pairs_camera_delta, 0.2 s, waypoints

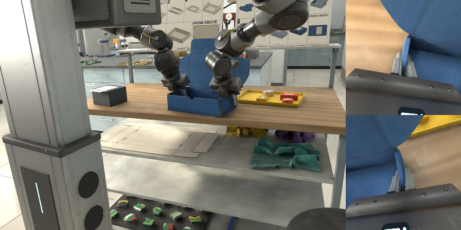R 235 -50 1145, 37 64 68, 83 10 -55, 9. L 44 -86 1269, 36 60 71, 82 16 -55, 9. Base. Camera 331, -5 -95 -29

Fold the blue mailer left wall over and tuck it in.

R: position x=+2 y=+8 z=+4 rotation rx=+1.1 ry=-0.2 rz=-1.8 grip=-4 | L: position x=+1 y=+10 z=+7 rotation rx=+0.2 ry=-0.9 rz=+1.3 grip=-1 | base forward=+0 left=+0 turn_left=+0.0
